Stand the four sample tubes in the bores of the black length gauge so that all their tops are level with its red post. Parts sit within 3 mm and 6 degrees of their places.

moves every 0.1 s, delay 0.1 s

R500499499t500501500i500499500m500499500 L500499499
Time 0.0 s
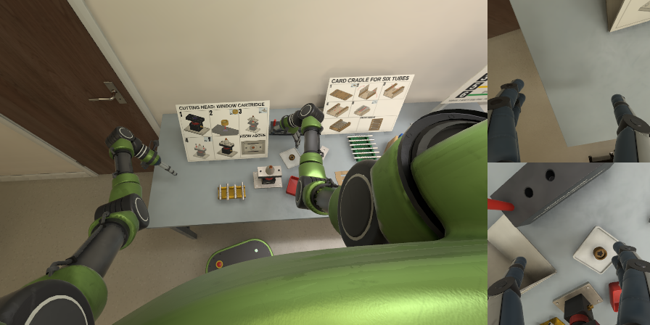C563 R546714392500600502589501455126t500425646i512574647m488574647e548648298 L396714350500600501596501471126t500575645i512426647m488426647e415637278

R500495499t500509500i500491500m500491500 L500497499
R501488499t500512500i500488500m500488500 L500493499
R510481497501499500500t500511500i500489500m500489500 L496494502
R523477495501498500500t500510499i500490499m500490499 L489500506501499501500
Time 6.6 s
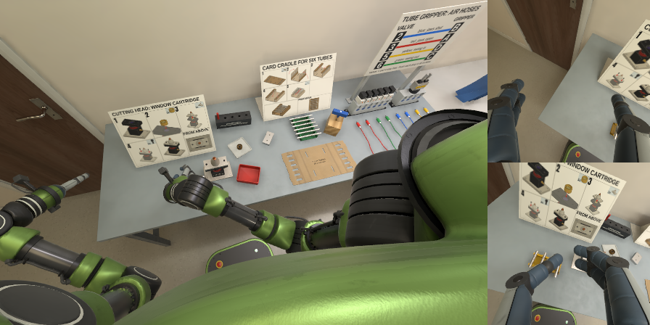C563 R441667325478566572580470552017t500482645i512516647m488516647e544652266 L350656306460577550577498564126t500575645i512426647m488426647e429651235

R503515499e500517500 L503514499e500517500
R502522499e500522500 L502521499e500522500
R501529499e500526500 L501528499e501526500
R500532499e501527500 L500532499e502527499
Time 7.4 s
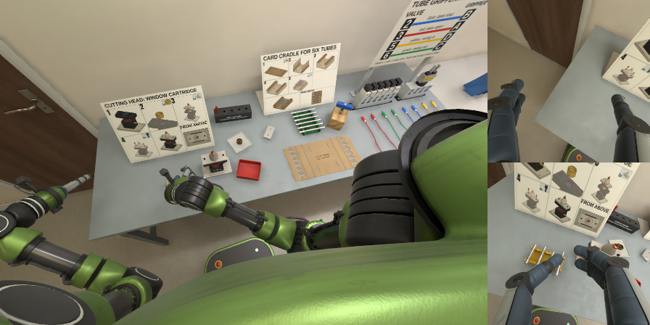C563 R443674324478565572580470552017t500482645i512516647m488516647e548657265 L353663305460577550577498564126t500575645i512426647m488426647e433656234

R501525500e499527500 L501525500e499527501
R501526500e499527500 L501525500e499527501
R501527500e499527500 L501525500e499527500
R501527499e500527500 L502526499e500527500
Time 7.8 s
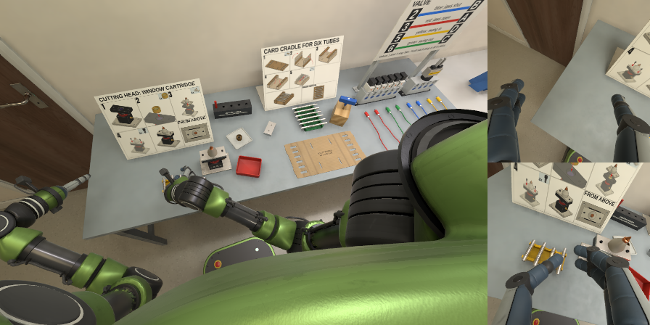C563 R443672322478565572581470551017t500482645i512516647m488516647e546655262 L352660304461577550577498563126t500575645i512426647m488426647e431653232

R502527499e500527500 L502526499e500527500
R502526499e500527500 L502526499e500527500
R501525499e499527500 L501525499e499527500
R501526500e499527500 L501526499e499527500
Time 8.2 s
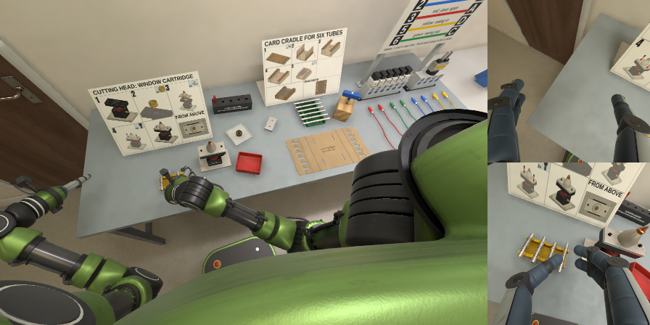C563 R443674328478565572580470552017t500482645i512516647m488516647e548657268 L353663309460577550577498564126t500575645i512426647m488426647e433656237

R501525500e499527500 L501525500e499527500
R501526500e500527500 L501525500e499527500
R501524499e499527500 L501524500e499527501
R501522499e498527501 L501521499e498527501
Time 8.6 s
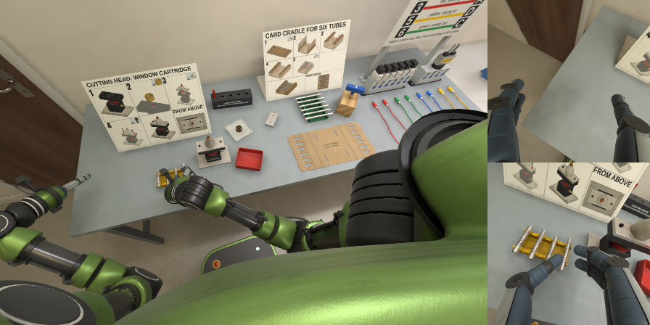C563 R442672325478565572580470552017t500482645i512516647m488516647e546654266 L351660306460577550577498564126t500575645i512426647m488426647e431653235

R501516499e498523501 L501516499e497522501
hold
hold
hold
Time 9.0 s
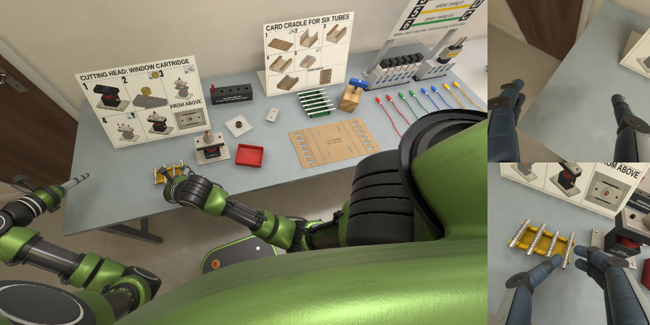C563 R445671328479565573581470551017t500482645i512516647m488516647e547656268 L354659310461577550578498563126t500575645i512426647m488426647e432655239

L502500499
R502501499
hold
hold
R501502500
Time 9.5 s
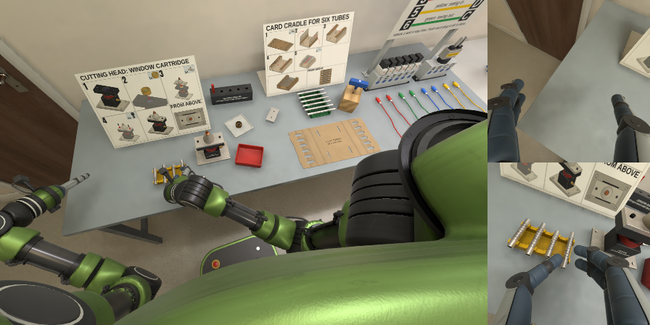C563 R445668325478565572580470551017t500482645i512516647m488516647e549653265 L355656306460577550577498564126t500575645i512426647m488426647e433652235

R501506500
R501512501
R500518501500499500500
R500521502
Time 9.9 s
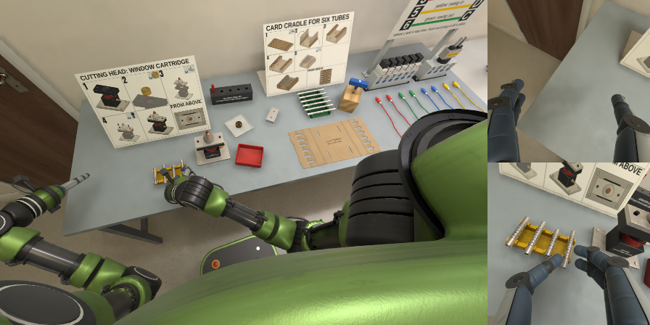C563 R445670325478566572580470551017t500482645i512516647m488516647e549653265 L355656306460577550577498564126t500575645i512426647m488426647e433652235

R500521501
R501517501
R501511500
R501506500
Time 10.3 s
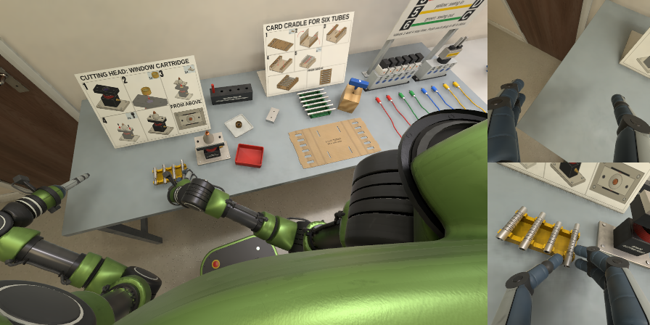C563 R445677326478566572580470552017t500482645i512516647m488516647e550653265 L355656306460577550577498564126t500575645i512426647m488426647e433652235

R501503499
hold
hold
hold
Rt500505500m500492500
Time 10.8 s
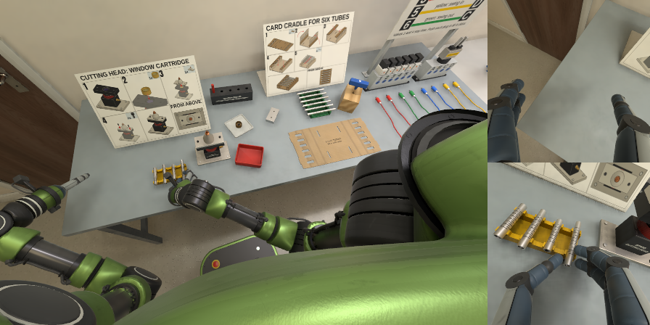C563 R445678326478566572580470552017t500482645i512516647m488516647e551653265 L355656306460577550577498564126t500575645i512426647m488426647e433652235

Rm500483493
Rm500483493
Rm500487493
Rt500505500m500484492
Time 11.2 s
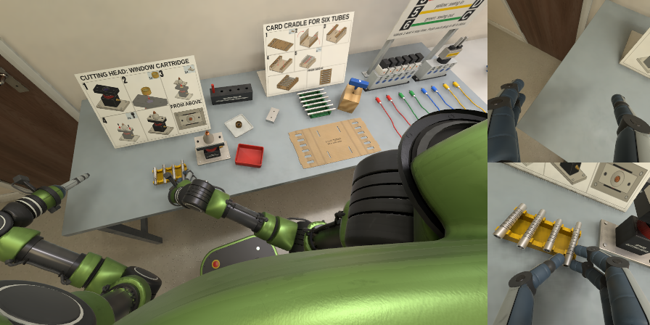C563 R445678326478566572580470552010t500485646i512516647m488507644e551653265 L355656306460577550577498564126t500575645i512426647m488426647e433652235

Rt500508499m500484492
Rt500510498m500485492
Rt500513496
Rt500515494
Rt500516492
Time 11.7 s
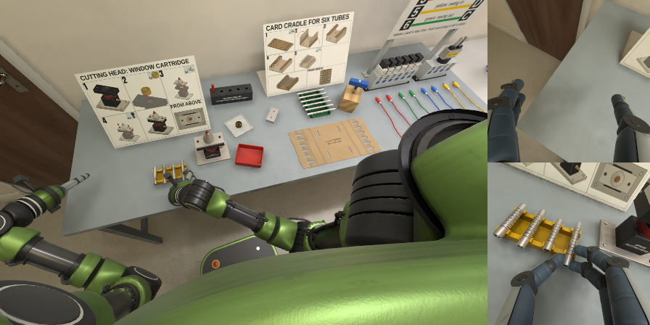C563 R445678326478566572580470552008t500486647i512516647m488506644e551653265 L355656306460577550577498564126t500575645i512426647m488426647e433652235

hold
hold
hold
hold
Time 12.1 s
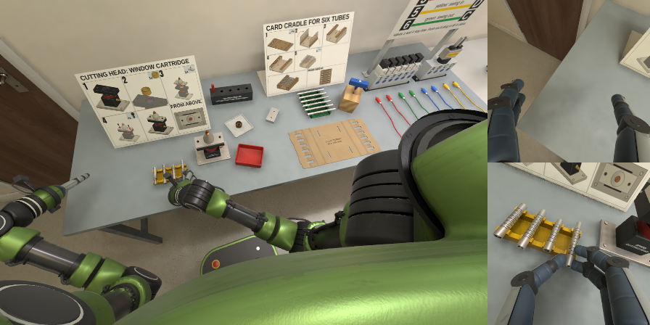C563 R445678326478566572580470552007t500488645i512516647m488508644e551653265 L355656306460577550577498564126t500575645i512426647m488426647e433652235

R501493500
R501486500
R501474501500499500500
R502464504502497499500
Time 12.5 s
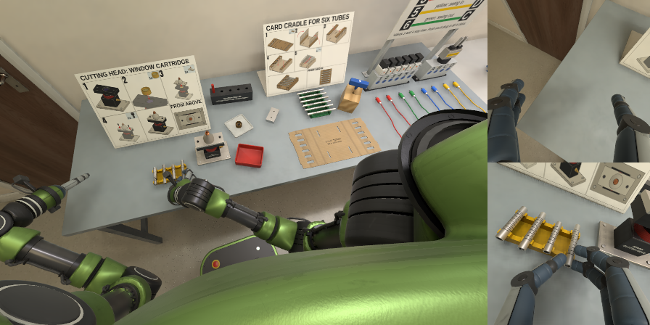C563 R445676326478566572580470552007t500488645i512516647m488508644e550653265 L355656306460577550577498564126t500575645i512426647m488426647e433652235

R502454513507491494500
R502448522514484489500
R503450529520478483500
R503454530523475480500
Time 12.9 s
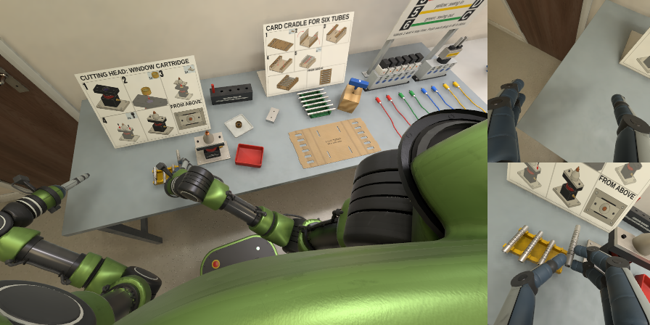C563 R445661331473560575571459558007t500488645i512516647m488508644e546653266 L355656306460577550577498564126t500575645i512426647m488426647e433652235

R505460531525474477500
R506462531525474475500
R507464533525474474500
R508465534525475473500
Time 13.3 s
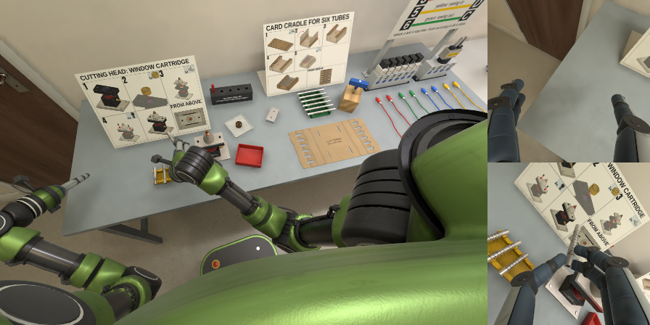C563 R446645343462545581532424557007t500488645i512516647m488508644e538652272 L355656306460577550577498564126t500575645i512426647m488426647e433652235

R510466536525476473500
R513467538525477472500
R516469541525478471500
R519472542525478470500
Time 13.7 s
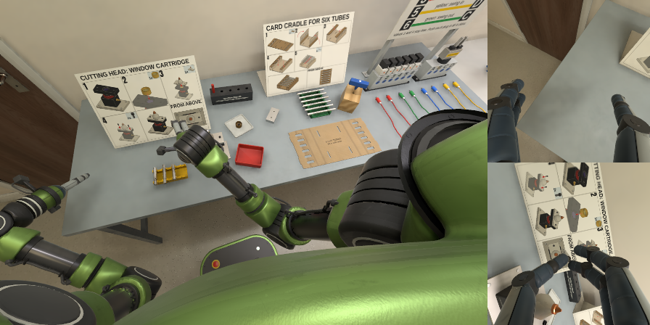C563 R449636354453536581497408539000t500494643i512516647m488501641e533650276 L355656306460577550577498564126t500575645i512426647m488426647e433652235

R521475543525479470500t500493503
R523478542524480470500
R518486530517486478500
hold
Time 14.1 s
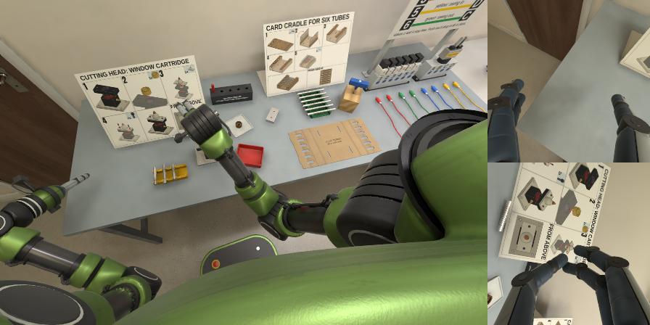C563 R456627369445531577456410505000t500489645i512516647m488496639e530648283 L355656306460577550577498564126t500575645i512426647m488426647e433652235

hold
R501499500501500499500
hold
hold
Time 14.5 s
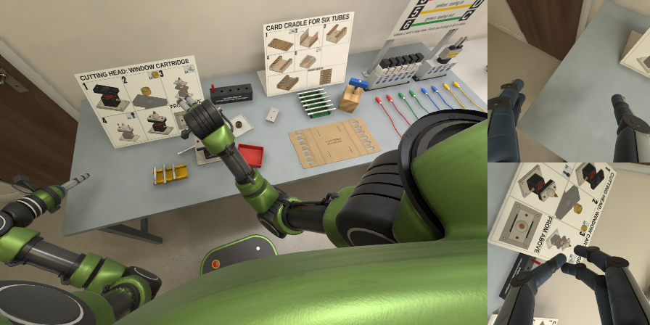C563 R457626370444531577453412501001t500488645i512516647m488495639e530648284 L355656306460577550577498564126t500575645i512426647m488426647e433652235

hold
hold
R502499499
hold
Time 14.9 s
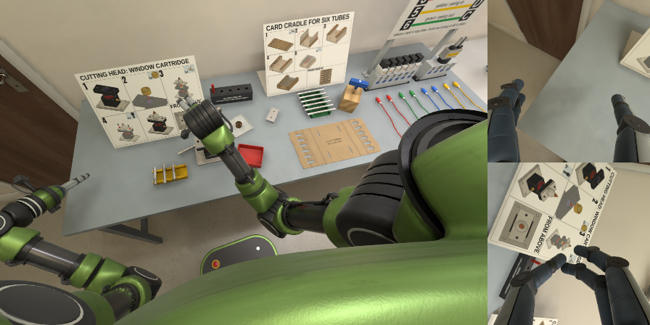C563 R457627371444531577453412501001t500488645i512516647m488495639e529648284 L355656306460577550577498564126t500575645i512426647m488426647e433652235

hold
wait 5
R501495499t500493501i500502500m500520508
R501491499500499500500t500485501i500510500m500525508
R501495500500494497500t500477500i500518500m500538507
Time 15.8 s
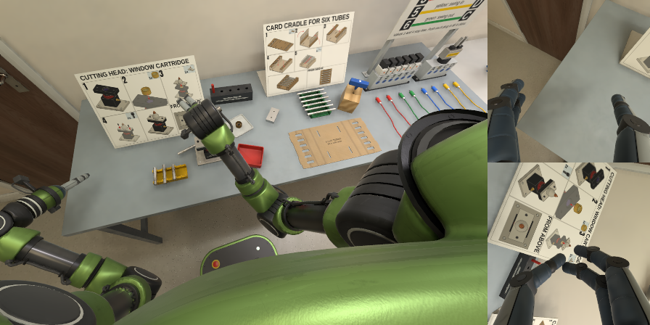C563 R457626370444531577453412501007t500485646i512517647m488502642e529648284 L355656306460577550577498564126t500575645i512426647m488426647e433652235

R500503502499488494500t500474500i500525500m500536503
R500511503499482490500t500472499i500528499m500529501
R499514504498477488500t500472499i500529499m500531499
R499515504498474487500m500522499
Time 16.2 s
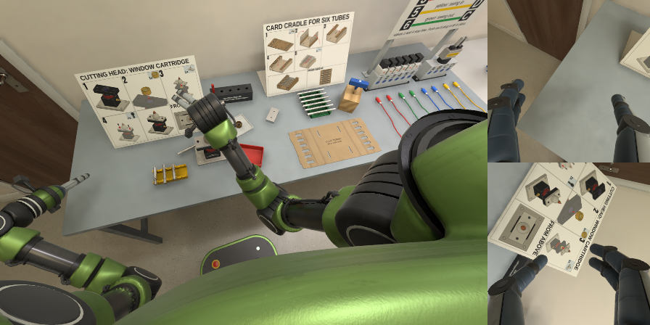C563 R456627371437536568446416495072t500454646i512544647m488541647e529648286 L355656306460577550577498564126t500575645i512426647m488426647e433652235

R497514505498472487500i500512500m500515499
R497514505498471487500
R496513506498471487500t500498500
R495513507498471488500
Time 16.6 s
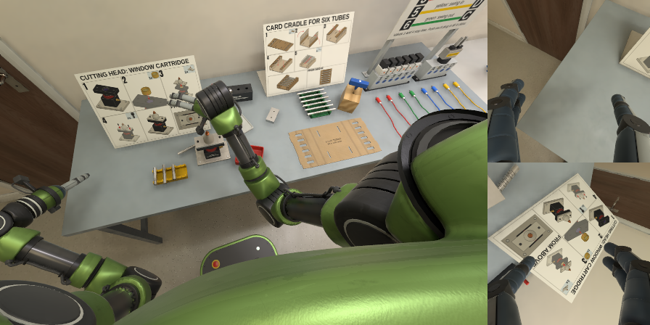C563 R454633372425548545438424478104t500439645i512560647m488560647e529646291 L355656306460577550577498564126t500575645i512426647m488426647e433652235

R494513507498471488500
R493513507497471488500
R493513508497471488500
R491513508496472488500
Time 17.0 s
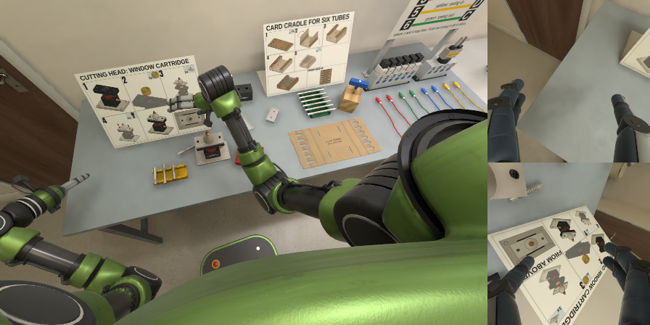C563 R452638374422560517439432459105t500438645i512561647m488560647e526643299 L355656306460577550577498564126t500575645i512426647m488426647e433652235

R490514508496472487500
R489515508496472486500
R489516508495473485500
R488517508495474484500
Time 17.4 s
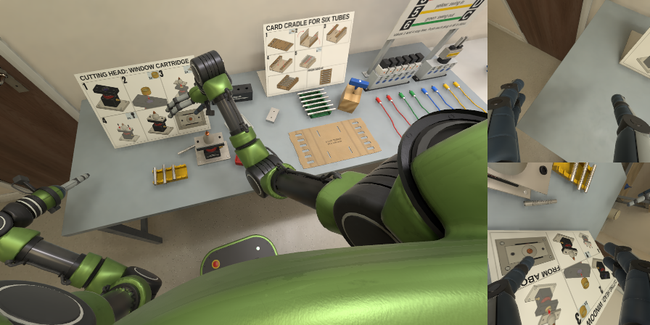C563 R448643376431572489445439443105t500438645i512561647m488560647e521636309 L355656306460577550577498564126t500575645i512426647m488426647e433652234

R486519507495475483500
R485521505496477480500
R485523502496479478500
R487525496498483475500
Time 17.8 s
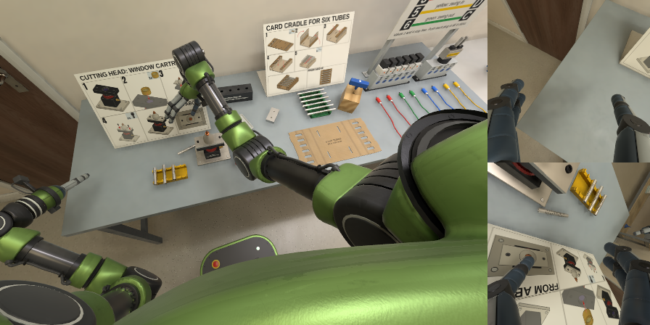C562 R443654384454582467451445432105t500438645i512560647m488560647e510628323 L353660312461577550578499563126t500575645i512426647m488426647e431655240

R490527490500487473500
R494527482505493472500
R499526476508499472500
R503523471512506474500
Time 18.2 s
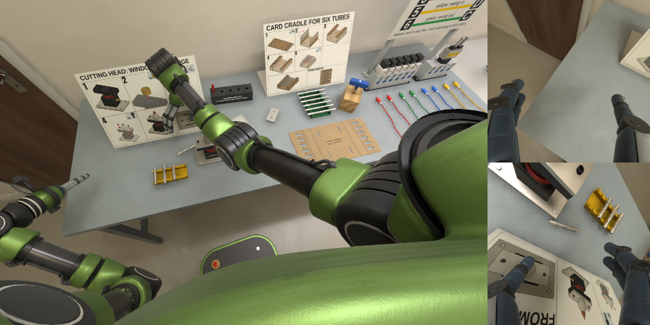C562 R440663380486592463447461425105t500438645i512560647m488560647e498617326 L353660312461577550578498563126t500575645i512426647m488426647e432655240

R505521470514513477500
R507519471514517481500
R507519473513519486500
R507520479510515491500
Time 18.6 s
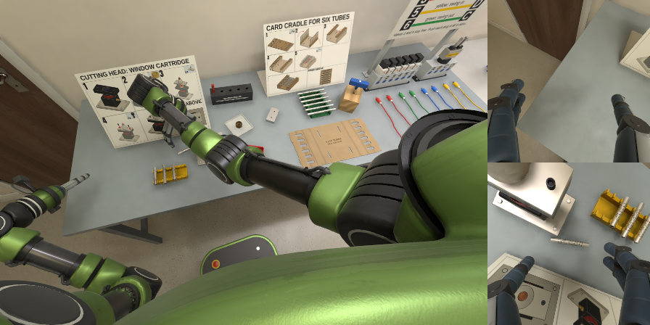C563 R443668365508597479428491432105t500438645i512560647m488560647e494617311 L355656306460577550577498564126t500575645i512426647m488426647e434652234

R506521484506510495500
R504518491503505498500
R502514495
R501509498
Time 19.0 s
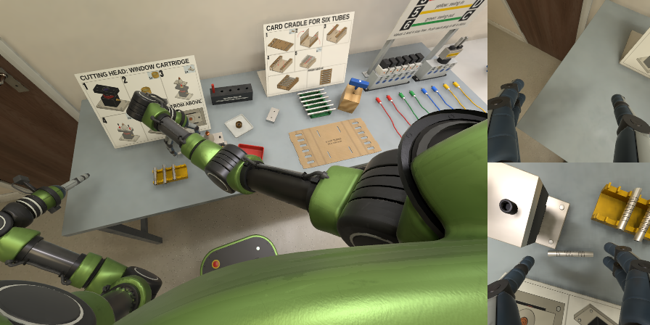C563 R445674361510598484422498438105t500438645i512560647m488560647e494619307 L355656306460577550577498564126t500575645i512426647m488426647e434652235

hold
hold
hold
R501502499
R501506499
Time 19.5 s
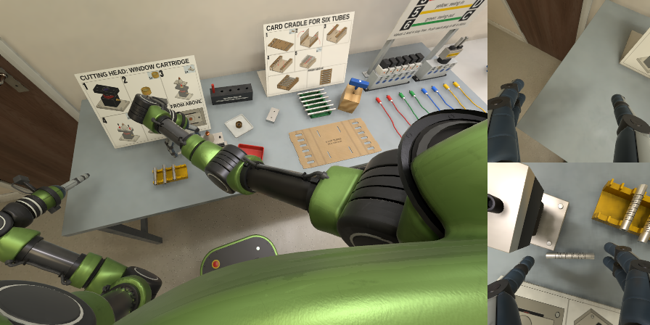C563 R444676361510598484422498438105t500438645i512560647m488560647e494620307 L355656306460577550577498564126t500575645i512426647m488426647e434652234

R501512498
R501516498
R501515498
R501511499
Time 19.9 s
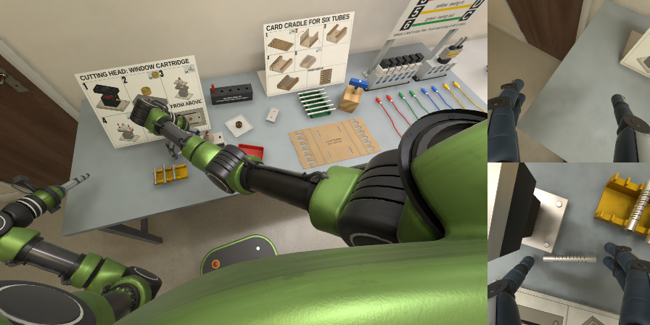C563 R444680361510598483422498438105t500438645i512560647m488560647e494619307 L355656306460577550577498564126t500575645i512426647m488426647e434652234

R501506500
hold
hold
R502500499
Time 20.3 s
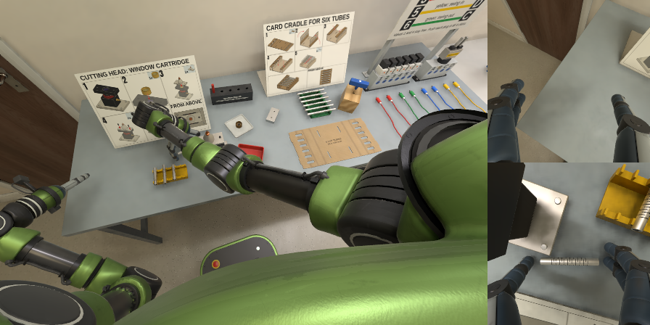C563 R444682361510598484422498438105t500438645i512560647m488560647e494619307 L355656306460577550577498564126t500575645i512426647m488426647e434652234

hold
hold
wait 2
Rt500509500i500492500m500491500
Rt500513500i500489500m500488500
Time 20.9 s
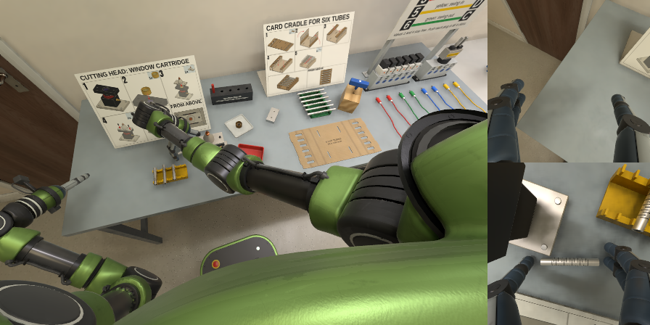C563 R444682361510598484422498438105t500438645i512560647m488560646e494619307 L355656306460577550577498564126t500575645i512426647m488426647e434652234

Rt500513500i500489500m500487500
Rt500502501i500499500m500498501
Rt500506501i500496500m500494501
Rt500509500i500494500m500491500
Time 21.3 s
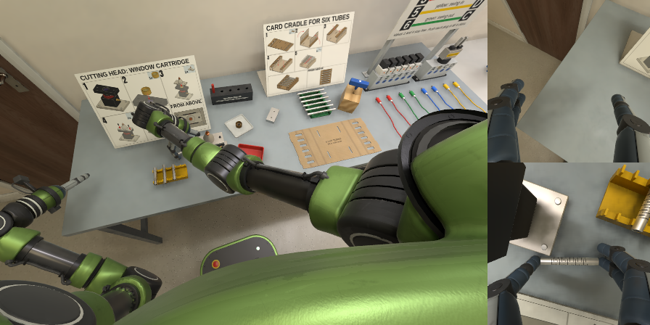C563 R444682361510598484422498438086t500448646i512551647m488552646e494619307 L355656306460577550577498564126t500575645i512426647m488426647e434652235

Rt500512500i500492500m500490500
Ri500494500m500489500
Rt500511500i500494500m500487500
Rm500486500
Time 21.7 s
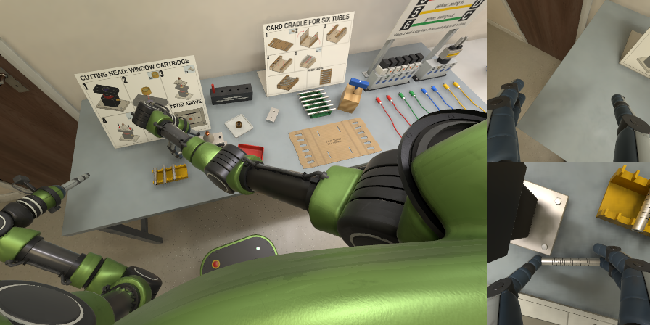C563 R444682361510598484422498438078t500452646i512544647m488551646e494619307 L355656306460577550577498564126t500575645i512426647m488426647e434652235

Rm500487500
R501500499500500501500t500508500i500499500m500489500
Rt500506500i500502500m500490500
Rt500504500i500503500m500492500
Rt500503500i500504500m500493500
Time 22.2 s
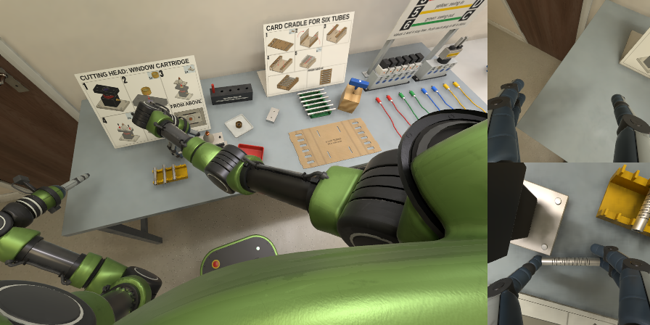C563 R444682361510598484422498438076t500452646i512541647m488551646e494620307 L355656306460577550577498564126t500575645i512426647m488426647e434652235

Ri500504500
R501496500t500505500i500501500m500491500
R501491500t500508500i500498500m500488500
R500484499500498500500t500511500i500495500m500487500
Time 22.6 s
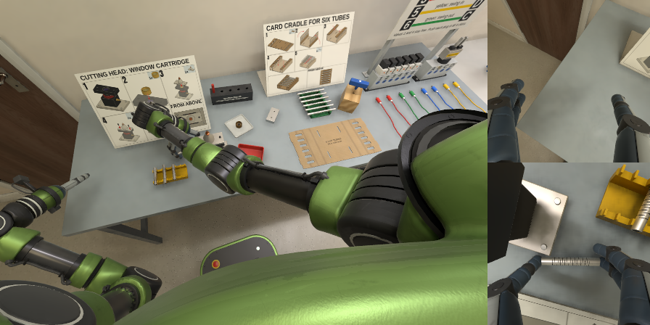C563 R444682361510598484422498438079t500452645i512544647m488551646e494620307 L355656306460577550577498564126t500575645i512426647m488426647e434652235

R500479498500496499500m500487500
R499477496499488497500t500509500i500498500m500488501
R499478493498480495500t500506500i500501500m500490501
R498481487497471492500t500504500i500503500m500491501
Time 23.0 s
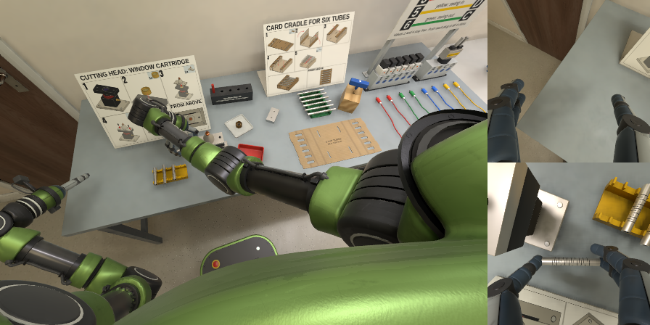C562 R442680366511598484424498435076t500453646i512540647m488551646e492623311 L353659312461577550578498563126t500575645i512426647m488426647e432655240

R498485481496466491500t500503500i500504500m500492500
R499491476496463490500t500502500i500504500
R500496474496462490500t500504500i500502500m500491500
R500499472497461490500t500508500i500498500m500488500
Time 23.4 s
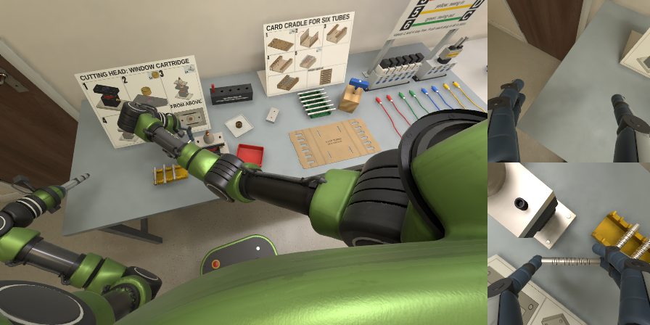C562 R442674360528595488457501410079t500452645i512544647m488551646e492628304 L353660312461577550578498563126t500575645i512426647m488426647e432655240

R500500472497461490500t500511500i500495500m500487500
R500501471496461490500m500486500
R500501472496462490500i500497500m500488500
R501502473496466491500t500507500i500501500m500490500
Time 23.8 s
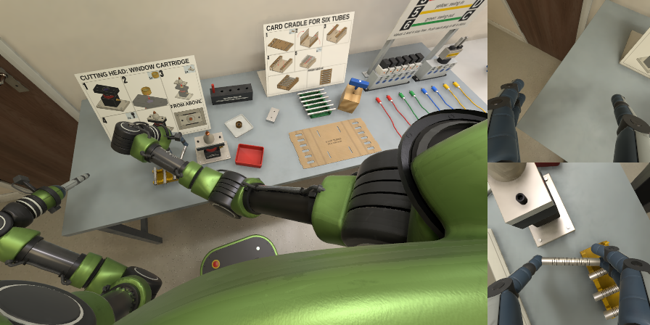C563 R443671347541591498496500400076t500453646i512541647m488551646e497630292 L355656306460577550577498564126t500575645i512426647m488426647e434652235

R501501476497471492500t500504500i500503500m500491500
R501501479498480495500t500503500i500504500m500492501
R501500482499488497500t500502500i500504500
R501500488
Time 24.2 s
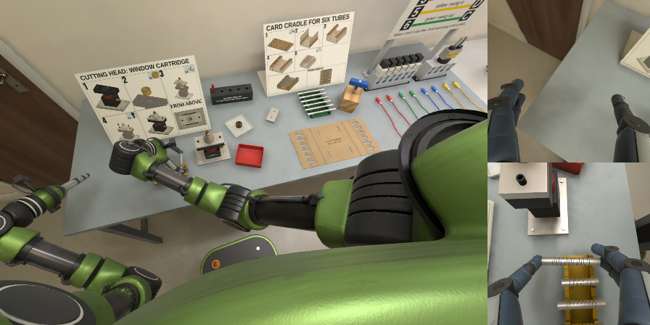C563 R443671339548587511531495405078t500452646i512542647m488552646e501636284 L355656306460577550577498564126t500575645i512426647m488426647e434652235

R501500493t500506500i500499500m500489500
R501500497t500511500i500496500m500487500
Ri500495500
Rm500487500
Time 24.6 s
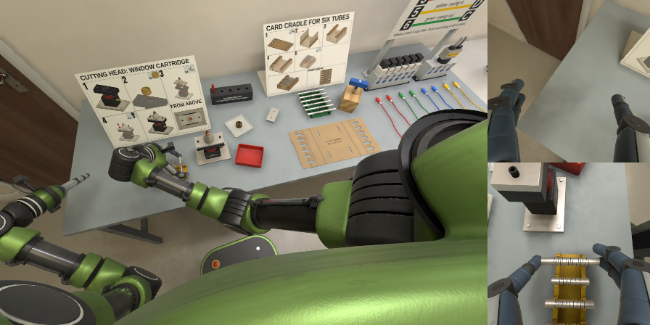C563 R443672336548587513535494407078t500452645i512543647m488551647e502637283 L355656306460577550577498564126t500575645i512426647m488426647e434652235

Rt500509500i500499500m500488500
Rt500506500i500502500m500490500
Rt500504500i500504500m500491500
Rt500503500i500504500m500492500
Ri500504500m500493500
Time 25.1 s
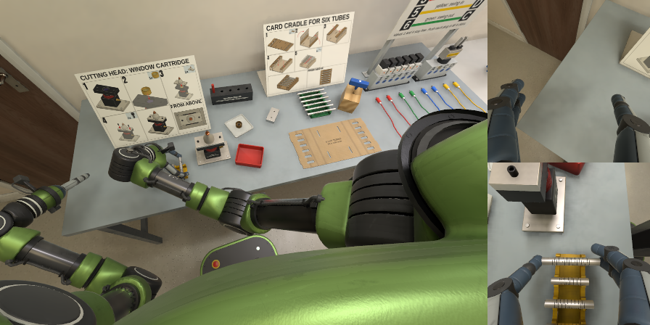C563 R443672336548587513535494406078t500452646i512543647m488551646e502637283 L355656306460577550577498564126t500575645i512426647m488426647e434652235

R502500499t500506500i500500499m500490500
R502503499t500510500i500497500m500487500
R503507498500501500500t500511500i500495500m500486500
R503512499
R503514499t500508499i500499500m500489500
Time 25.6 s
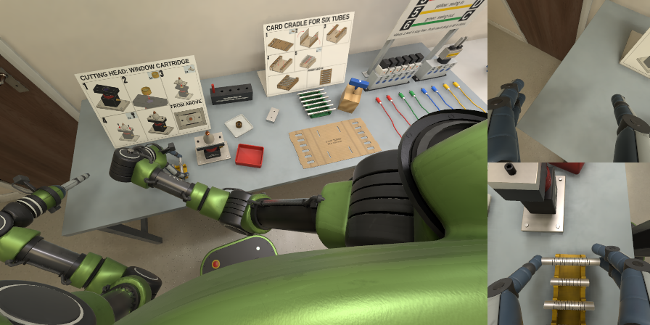C563 R443673336548587512535494406077t500453646i512542647m488551646e503637282 L355656306460577550577498564126t500575645i512426647m488426647e434652235

R502513499t500506500i500502500m500490500
R501508499t500504500i500504500m500492500
R501504499t500502500i500505500
Rm500493500
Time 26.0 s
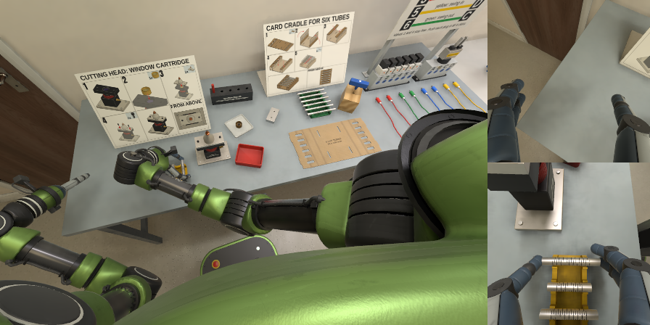C563 R444677336549587512534494406077t500453645i512542647m488552646e503637282 L355656306460577550577498564126t500575645i512426647m488426647e434652235

Rt500503500i500502500m500492500
Rt500507500i500498500m500489500
Rt500511500i500495500m500487501
Rt500508500i500496500m500490501
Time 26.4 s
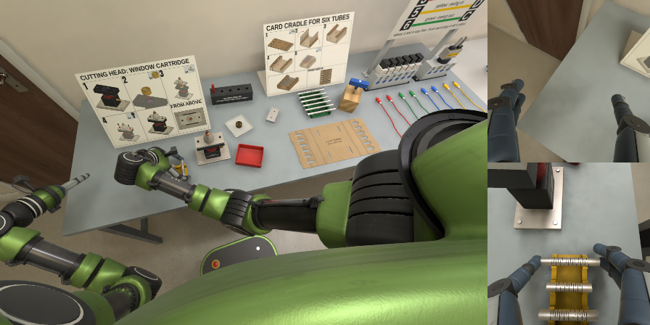C563 R444678336549587512534494406079t500452645i512544647m488551646e503638282 L355656306460577550577498564126t500575645i512426647m488426647e434652235

Rt500502500i500501500m500497500
Rt500498500i500504500m500501500
Rt500497500i500506500m500502500
Rt500496500i500506500m500503500
